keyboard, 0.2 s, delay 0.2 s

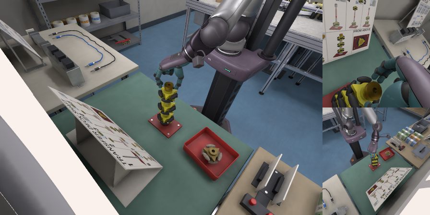R 46 406 480, 1 100 0, -97 1 24, 45, tips 15 17 124, 23 76 126, 6 77 126, -10 40 65, -22 39 59. Camera 655, 3 74 67, 100 -4 0

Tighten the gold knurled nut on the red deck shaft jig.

> d1 f1 q12 x1
